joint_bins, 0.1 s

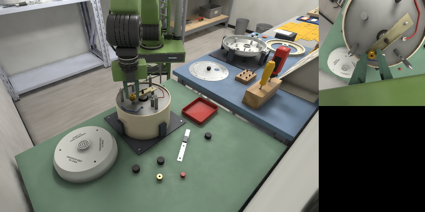R joints 6 31 107 0 41 166, 794 -83 151, 0 0 -100, -13 99 0, 26. Torso joints 568. Base. Camera 1347 -14 585, -75 4 -66, 5 100 0

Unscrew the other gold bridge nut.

128 128 128 128 128 128 24 128 128 128 128
